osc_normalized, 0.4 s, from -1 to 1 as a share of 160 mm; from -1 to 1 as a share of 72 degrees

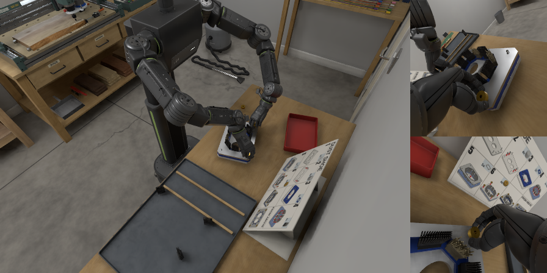R 545 -106 904, 0 0 -100, 96 -29 0, 21, tips 13 20 105, 21 54 106, 5 53 106, -8 34 55, -18 33 50. L 482 77 904, 0 2 -100, 15 99 2, 20, tips 13 -21 105, 20 -53 106, 5 -54 106, -8 -34 55, -18 -33 50. Base. Camera 823 -736 1873, -41 48 -78, 80 59 -5

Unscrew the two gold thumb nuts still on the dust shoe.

[0.001, 0.004, 0.002, -0.002, 0.001, 0.418, 0.94, 0.008, 0.091, -0.019, -0.006, -0.053, -0.007, 0.000, -0.007, -0.014, 0.000, -0.002, -0.011, 0.003, 0.001, -0.010, 0.000, 0.003, 0.000, 0.007, -0.011, 0.417, 0.94, 0.009, -0.083, -0.021, -0.001, 0.038, -0.008, 0.000, 0.043, -0.018, 0.000, 0.000, -0.019, 0.006, 0.000, -0.012, 0.000, 0.000, 0.000]
